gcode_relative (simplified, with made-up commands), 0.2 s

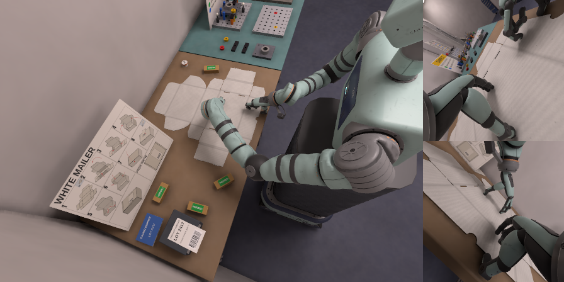R 370 -72 3, 19 1 -98, 98 2 19, 30, tips 12 10 91, 13 68 92, 5 37 63. L 533 -17 13, 21 -2 -98, -2 100 -2, 81, tips 13 9 102, 18 -86 105, 4 -90 106. Base. Camera 253 510 896, 26 -37 -89, -92 -36 -12

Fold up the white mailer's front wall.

T1 G91 G1 X3.5 Y0.1 Z-0.2 A0.0 B0.0 C0.0 S29.6
T2 G91 G1 X0.0 Y0.0 Z0.0 A0.0 B0.0 C0.0 S69.5
